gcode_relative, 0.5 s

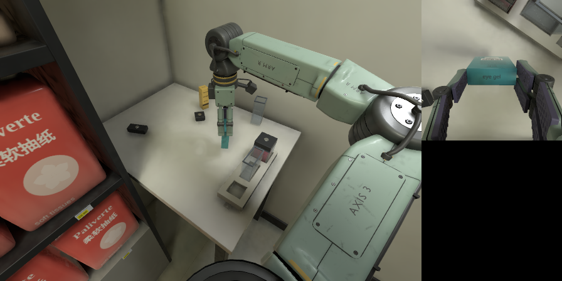R 704 129 136, 2 -6 -100, -97 -23 0, 65. Base. Head 18 45. Camera 234 26 530, 68 22 -70, 31 -95 0

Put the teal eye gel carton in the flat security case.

G91 G1 X-10.4 Y-16.8 Z26.2 A-0.4 B-0.2 C31.3 S60.1
